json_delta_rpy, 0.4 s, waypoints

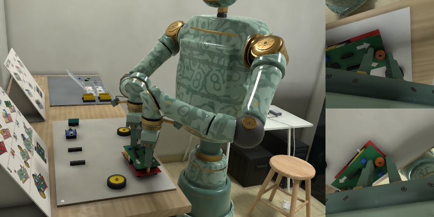R 394 -12 926, -1 -1 -100, -67 -74 1, 28. L 420 126 920, 0 1 -100, 67 74 1, 28. Base. Camera 930 840 1410, -57 -75 -33, -81 58 9

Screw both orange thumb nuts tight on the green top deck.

{"right": {"position": {"x": 0.8, "y": -0.4, "z": -7.3}, "rotation": {"roll": 0.6, "pitch": 0.3, "yaw": 30.7}, "grip": 0.09}, "left": {"position": {"x": 0.7, "y": -0.3, "z": 0.9}, "rotation": {"roll": -0.2, "pitch": -0.2, "yaw": 30.7}, "grip": 0.09}, "base": {"forward": 0.0, "left": -0.1, "turn_left": 0.0}}
